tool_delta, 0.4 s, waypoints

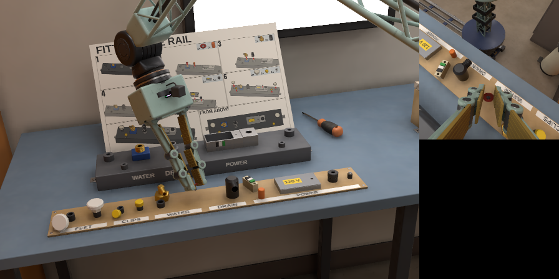R -80 613 1029, 32 87 -37, -76 1 -64, 21. Base. Camera 677, -3 45 89, 100 6 0

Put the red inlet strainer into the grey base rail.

R474504424502473512495 B500500500
